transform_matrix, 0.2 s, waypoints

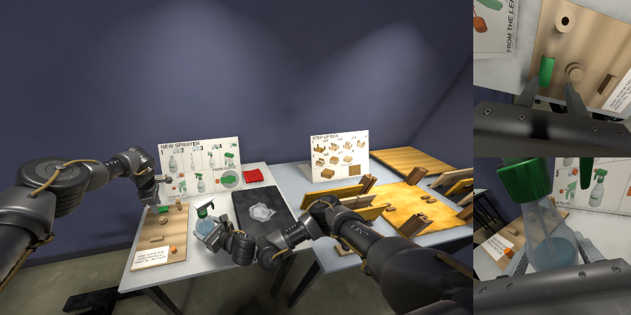R 518 28 899, 73 60 -33, 63 -77 0, 75. L 668 234 892, 0 0 -100, -100 -2 0, 46. Base. Camera 136 -19 1504, 79 -18 -58, -23 -97 0
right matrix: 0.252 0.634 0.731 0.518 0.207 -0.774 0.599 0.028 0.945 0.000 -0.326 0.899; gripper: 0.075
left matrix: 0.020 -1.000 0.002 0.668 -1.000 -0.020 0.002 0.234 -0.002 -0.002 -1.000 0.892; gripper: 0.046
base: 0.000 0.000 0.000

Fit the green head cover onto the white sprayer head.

right matrix: 0.247 0.643 0.724 0.508 0.208 -0.765 0.609 0.028 0.946 0.000 -0.323 0.899; gripper: 0.069
left matrix: 0.023 -1.000 0.004 0.668 -1.000 -0.023 0.003 0.234 -0.003 -0.004 -1.000 0.892
base: 0.009 0.000 0.002
